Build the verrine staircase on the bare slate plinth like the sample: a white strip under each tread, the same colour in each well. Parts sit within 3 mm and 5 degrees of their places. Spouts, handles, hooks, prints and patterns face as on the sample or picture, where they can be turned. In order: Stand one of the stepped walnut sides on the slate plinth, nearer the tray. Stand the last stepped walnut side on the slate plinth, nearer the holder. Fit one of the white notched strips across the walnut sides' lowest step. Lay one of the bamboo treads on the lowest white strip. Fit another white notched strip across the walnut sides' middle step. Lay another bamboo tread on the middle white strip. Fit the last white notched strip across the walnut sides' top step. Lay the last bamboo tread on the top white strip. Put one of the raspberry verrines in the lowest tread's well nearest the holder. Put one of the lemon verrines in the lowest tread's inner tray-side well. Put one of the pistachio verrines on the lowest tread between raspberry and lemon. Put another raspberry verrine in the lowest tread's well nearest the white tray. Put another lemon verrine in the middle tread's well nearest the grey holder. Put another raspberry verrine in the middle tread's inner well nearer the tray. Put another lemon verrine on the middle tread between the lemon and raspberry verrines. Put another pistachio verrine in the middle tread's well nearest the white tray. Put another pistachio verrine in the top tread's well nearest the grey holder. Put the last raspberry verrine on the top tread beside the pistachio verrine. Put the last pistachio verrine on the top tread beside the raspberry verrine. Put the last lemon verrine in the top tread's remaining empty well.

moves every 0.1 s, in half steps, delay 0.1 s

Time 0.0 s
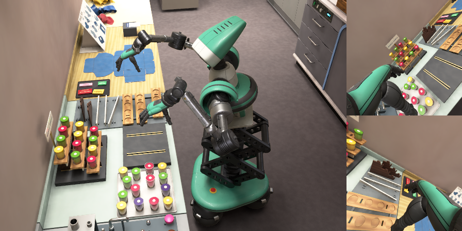C540 R427761666499600499401500514096t515488623i521606624m504606625r487607622l472604602e496749727 L472748537499600500599501485096t515512623i521394624m504394625r487393622l472396602e547766521

hold
R506506500t500506501i500494501m500494500r500494500l500496502
R511516500t500511501i500489501m500488500r500488500l500491504
R518534502t500511501i500488501m500488500r500488500
R525550500t500512500i500488500m500488500r500488500
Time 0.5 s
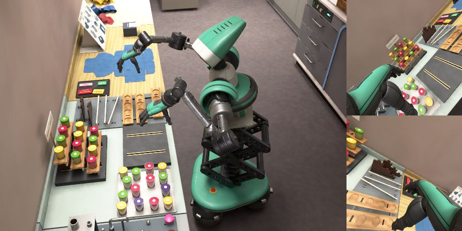C540 R430765666499600500401499514083t515498624i521595626m504596625r488596622l472597606e496751729 L472748537499600500599501485096t515512623i521394624m504394625r487393622l472396602e547766521

R531564500t500512500i500489500m500488500r500488500l501495503
R534570500t500512500i500489500m500488500r500488500l501491503
R533570499t500513500i500489500m500488500r500488500l501486503
R530566499t500511500i500489500m500488500r500488500l500484501
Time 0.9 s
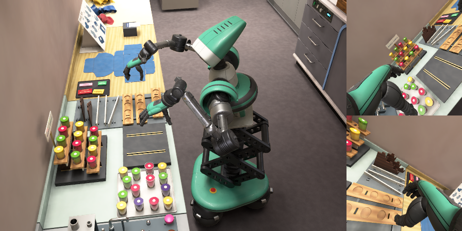C540 R436779666499600499401499514055t515512624i521581626m504582625r488581622l473587609e498758735 L472748537499600500599501485096t515512623i521394624m504394625r487393622l472396602e547766521

R525554500t500510500i500488500m500488500r500488500l500488500
R520542500t500509500i500487500m500488500r500488500l500490500
R514526500t500509500i500494500m500495500r500495500l500490500
R508514500t500508500i500494500m500495500r500495500l500495500
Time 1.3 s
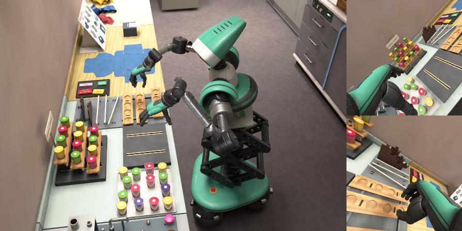C540 R441789665500600499401500514029t515524625i521567626m504568625r488568622l473571609e499763738 L472748537499600500599501485096t515512623i521394624m504394625r487393622l472396602e547766521

R503506500t500504499i500496499m500498499l500495500
Rt501515495i500489497m500493498l500498500
R500500500t500501500i500498500m500499500
Rt501510498i500495499m500498500
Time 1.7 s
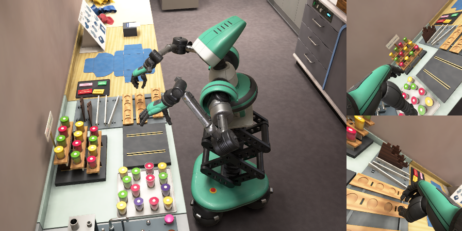C540 R441790665500600499401500514013t515534622i521560624m504563624r488565622l473567609e499763738 L472748537499600500599501485096t515512623i521394624m504394625r487393622l472396602e547766521

Rt499494502i500505501m500501501
B502502503
Ri500505501 B507507509
B514514519
